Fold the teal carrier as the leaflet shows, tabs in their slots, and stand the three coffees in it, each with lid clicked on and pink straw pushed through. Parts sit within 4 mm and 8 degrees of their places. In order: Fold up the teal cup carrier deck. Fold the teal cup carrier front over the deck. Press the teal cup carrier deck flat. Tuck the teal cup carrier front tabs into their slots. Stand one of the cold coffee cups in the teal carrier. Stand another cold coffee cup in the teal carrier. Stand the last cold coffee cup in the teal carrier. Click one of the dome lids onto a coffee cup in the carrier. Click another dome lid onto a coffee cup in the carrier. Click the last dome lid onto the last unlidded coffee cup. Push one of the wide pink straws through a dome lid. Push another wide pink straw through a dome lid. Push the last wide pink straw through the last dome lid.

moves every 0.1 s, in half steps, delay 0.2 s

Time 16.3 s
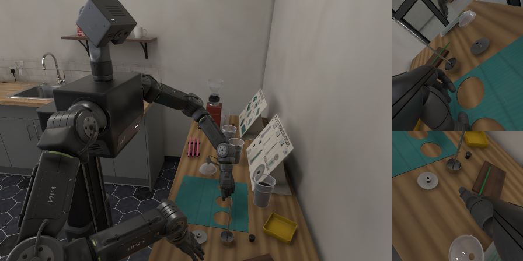C525 R486668386456589512588540525025t547587563i522619583m504629586r485621582l467600575e424611332 L532682465500600500500500600022t513485590i514436591m505464563r492466555l482467550e494603540

R494520567506454487500l499502497
R494518567504454486500i500501498
R494518567505456485500
R494516567505456485500i500502497
R493514567505456483500
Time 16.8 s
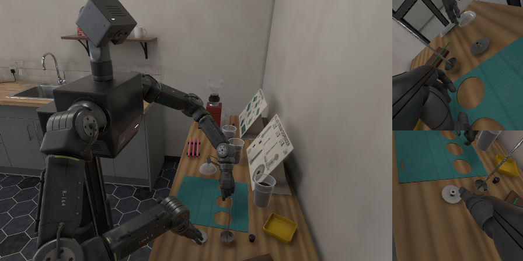C525 R486673400462592501577531555025t547587563i522619583m504629586r485621582l467601574e429619338 L532682465500600500500500600022t513485590i514436591m505464563r492466555l482467550e494603540

R493512567505456483500
R491512566505456483500
R491512566504456482500
R489510565504456482500
R489508565504456482500
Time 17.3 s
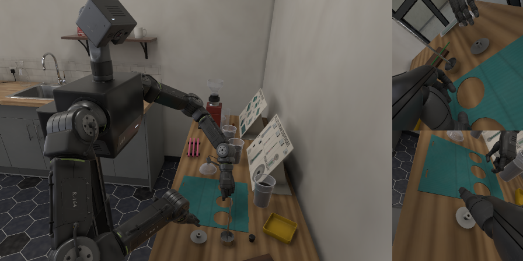C525 R486677414474596494559521578024t547587563i522619583m504629586r485621582l467601574e434624344 L532682465500600500500500600022t513485590i514436591m505464563r492466555l482467550e494603540

R487506564505456483500
R489506561505458483500
R488506558505460483500
R490504548505468485500
R492502534503476488500l500499500
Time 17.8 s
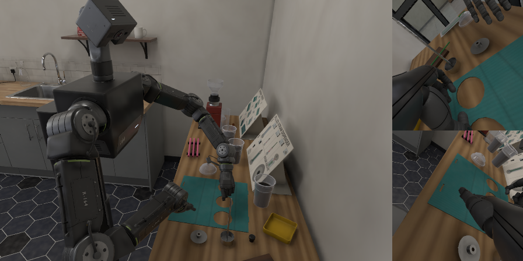C525 R484679428489599490533513594025t547587563i522619583m504629586r485621582l467602574e439629350 L532682465500600500500500600022t513485590i514436591m505464563r492466555l482467550e494603540

R494500519
hold
Rl499503496
hold
hold
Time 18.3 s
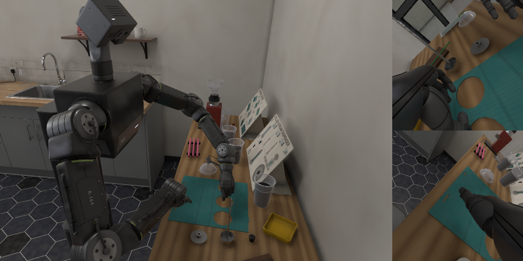C525 R483680435498600491518509598025t547587563i522619583m504629586r485621582l467599576e441630354 L532682465500600500500500600022t513485590i514436591m505464563r492466555l482467550e494603540

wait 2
Rl500502497
R496500498
Ri501501498
Ri501502498
R497498501500498500500
Ri500502497
Ri500502497
R498504499 L499502497
R499510502i500501498 L499510497
